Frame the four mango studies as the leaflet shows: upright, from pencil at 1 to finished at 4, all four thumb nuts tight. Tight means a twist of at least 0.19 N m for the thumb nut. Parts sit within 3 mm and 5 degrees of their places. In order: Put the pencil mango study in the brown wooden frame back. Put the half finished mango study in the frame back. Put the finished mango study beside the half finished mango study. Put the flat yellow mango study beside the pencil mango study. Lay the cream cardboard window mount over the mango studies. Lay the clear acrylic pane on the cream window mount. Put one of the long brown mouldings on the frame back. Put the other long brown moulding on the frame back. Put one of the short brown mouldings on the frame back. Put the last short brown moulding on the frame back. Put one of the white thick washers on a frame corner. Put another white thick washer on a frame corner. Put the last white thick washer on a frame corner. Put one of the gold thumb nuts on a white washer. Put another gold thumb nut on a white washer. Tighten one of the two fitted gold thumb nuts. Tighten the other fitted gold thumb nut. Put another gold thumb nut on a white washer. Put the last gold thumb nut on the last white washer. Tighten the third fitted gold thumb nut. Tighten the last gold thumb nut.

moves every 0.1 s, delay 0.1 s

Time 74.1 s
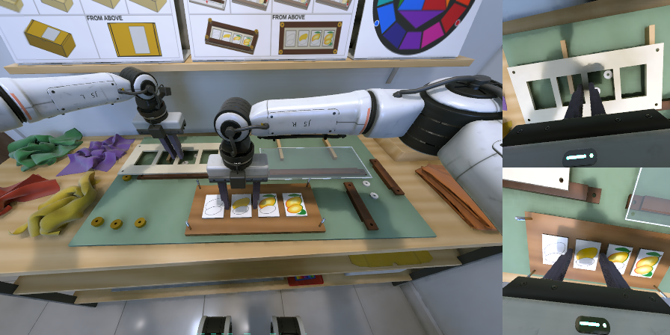C546 R495610315500600498600500503067e569534303 L436608366500599514600500502015e401531291 E500546

R501490500 L503497498
R503483500 L507492495
R514482501500498500500 L516483487
R532484501500496500500 L527473475
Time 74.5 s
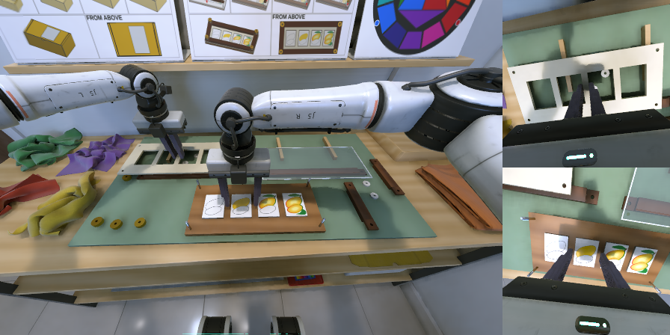C546 R496605315500600498600500503067e570532302 L438606364499599514600500502015e400530290 E500546

R549485502500495500500 L538471467
R560486502500494500500 L545478463
R564488503500493499500 L549488460
R564488503500492499500 L550495459e514487505
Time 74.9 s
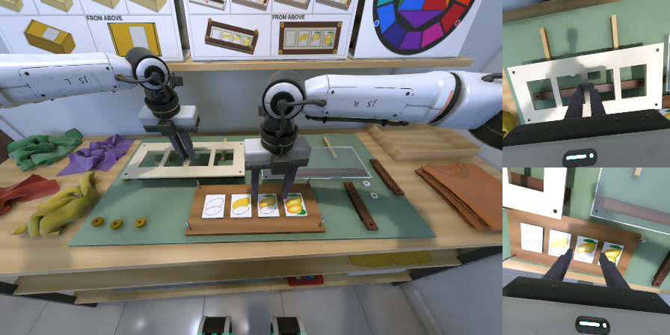C546 R518599316500600498599501511067e588529298 L455596350499599515600500502015e400523288 E500546

R564488502500492500500 L551498459e519489508
R565488502501493500500 L551499459499500499500e522490509
R564489503501493499500 L551500459e527490510
R560489503500493499500 L551501459
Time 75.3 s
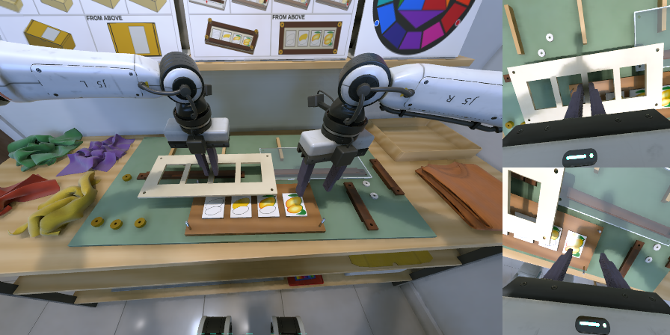C546 R546593317499600500597501522067e611529285 L477595332499599514600500503015e407518291 E500546

R552490502500494499500 L548502461
R541492502500496499500 L544504464
R529494501500497499500 L537504470
R518497501500498499500 L529504477
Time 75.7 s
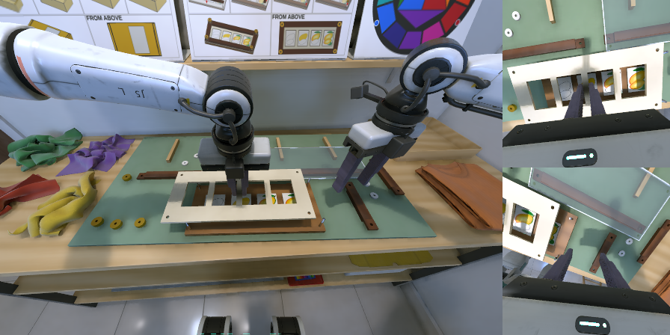C546 R567589318499600500595501530067e624530271 L497596315499599514600500502015e422514296 E500546

R509499501 L520502484
L512501490
L506500495
R500500500 L503500498
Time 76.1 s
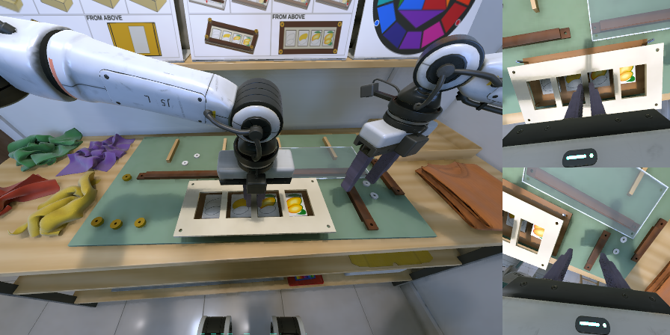C546 R571589318500600500595500532067e626531268 L504597309500599514600500502015e431514298 E500546

hold
hold
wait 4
L500500507
L500500514500500501500
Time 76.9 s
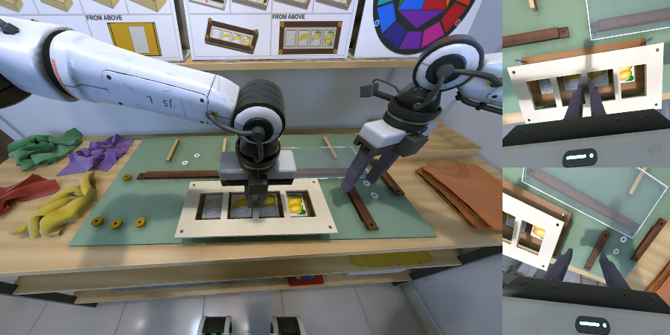C546 R571589318500600500595500531067e626531269 L505597309500599514600500502015e432514298 E500546

L499500516499500501500
L500500515
L500501509
L500504503
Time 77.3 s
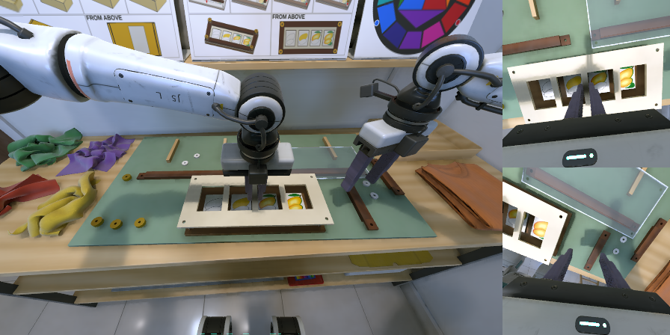C546 R571589318500600500595500531067e626531269 L505597315499599513600501502015e432515298 E500546

L500506500
L500508500
L500511500
L500513500
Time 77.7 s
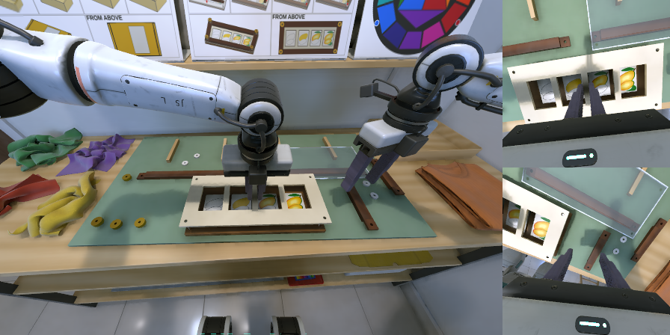C546 R571589318500600500595500531067e626531269 L505600316499599513600501502015e432517299 E500546

L500514500
L500513499
L500511499
L500508500
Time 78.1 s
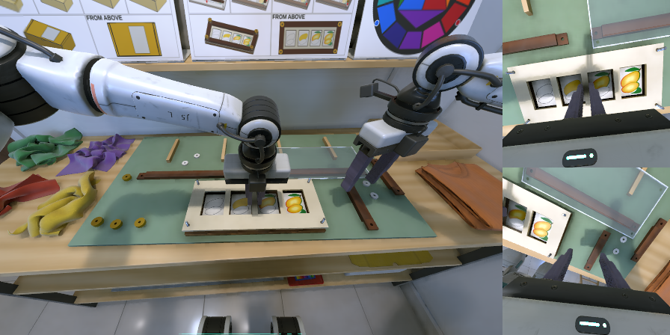C546 R571589318500600500595500531067e626531269 L505606316499599513600501502015e433520300 E500546

L500504500
L500501500
hold
hold
L500501500500500501515
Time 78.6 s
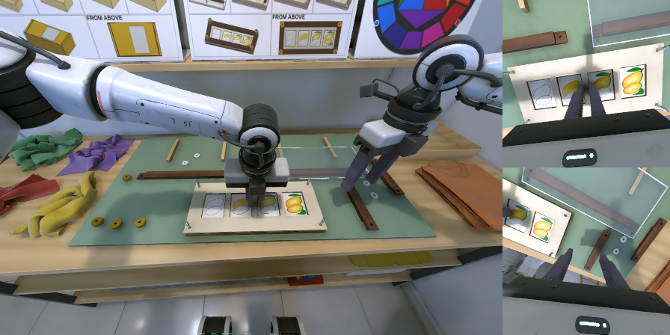C546 R571589318500600500595500531067e626531269 L505608316499599513600501502015e433521300 E500546

L500501500500500501513
hold
hold
hold
